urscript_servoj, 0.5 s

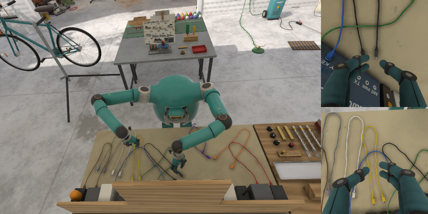R joints 114 92 -94 116 117 -87 -46, 372 -308 993, -22 6 -97, 1 100 6, 22, tips 0 -20 146, 12 18 147, -12 19 147. L joints 113 35 -86 83 95 -80 21, 529 3 944, 12 2 -99, -63 77 -6, 22, tips 0 20 145, 12 -19 147, -12 -19 146. Torso joints 449. Base. Camera 977 -1 2038, -67 -9 -74, -2 99 -10
servoj([1.9896, 1.6011, -1.6448, 2.0180, 2.0351, -1.5238, -0.7983]) # right
rq_move(212) # right
set_thumb([0.000, -0.020, 0.146]) # right
set_index([0.012, 0.018, 0.147]) # right
set_middle([-0.012, 0.019, 0.147]) # right
servoj([1.9701, 0.6166, -1.5081, 1.4534, 1.6557, -1.3922, 0.3655]) # left
rq_move(210) # left
set_thumb([0.000, 0.020, 0.145]) # left
set_index([0.012, -0.019, 0.147]) # left
set_middle([-0.012, -0.019, 0.146]) # left
set_torso([0.449])
set_base([0.000, 0.000, 0.0000])

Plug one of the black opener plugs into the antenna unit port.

servoj([1.9935, 1.6037, -1.6422, 2.0198, 2.0363, -1.5268, -0.7966]) # right
rq_move(211) # right
set_middle([-0.012, 0.019, 0.146]) # right
servoj([1.8830, 0.5656, -1.5778, 1.4265, 1.5763, -1.2993, 0.3991]) # left
set_torso([0.448])
